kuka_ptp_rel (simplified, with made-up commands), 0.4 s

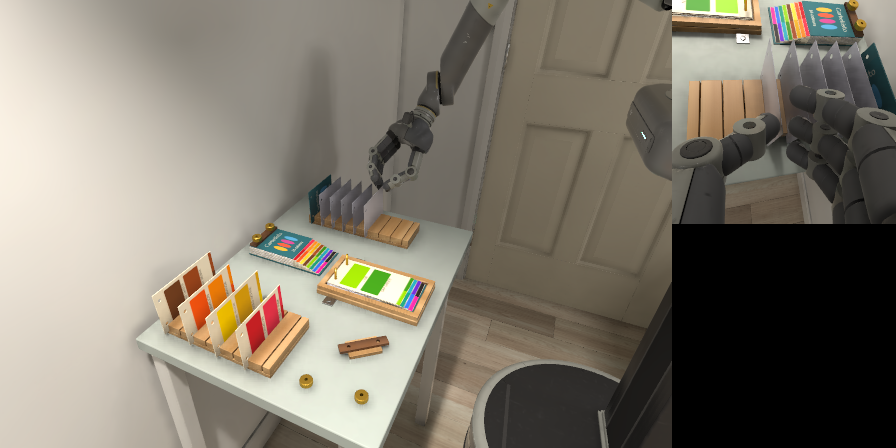R joints 34 62 6 95 45 57 -86, 627 -88 113, 31 66 -69, 95 -26 17, 7, tips 0 -16 176, 30 14 178, 0 14 178, -30 14 178. Torso joints 893. Base. Camera 369 869 599, 32 -79 -53, -93 -37 -1

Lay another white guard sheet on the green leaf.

PTP_REL {A1 0.56, A2 1.38, A3 0.31, A4 -0.02, A5 0.60, A6 -0.86, A7 -1.20}
GRIP(7.4)
